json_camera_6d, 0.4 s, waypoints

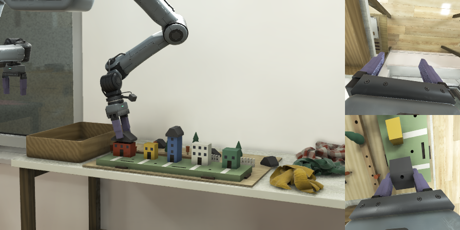R -193 75 2199, 23 97 4, -39 13 -91, 54. L -719 -105 2547, -1 99 14, -87 -8 49, 94. Base. Camera 517, 1 -99 -15
{"right": {"position": [-0.193, 0.075, 2.199], "rotation": [0.892, -0.190, -0.411, -0.392, 0.131, -0.911], "gripper": 0.054}, "left": {"position": [-0.719, -0.105, 2.547], "rotation": [-0.497, 0.116, -0.860, -0.867, -0.080, 0.491], "gripper": 0.094}, "base": [0.000, 0.000, 0.000]}

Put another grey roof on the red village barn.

{"right": {"position": [-0.196, 0.078, 2.199], "rotation": [0.874, -0.219, -0.434, -0.400, 0.182, -0.898], "gripper": 0.045}, "left": {"position": [-0.719, -0.105, 2.547], "rotation": [-0.497, 0.117, -0.860, -0.867, -0.080, 0.491], "gripper": 0.094}, "base": [0.000, 0.000, 0.000]}
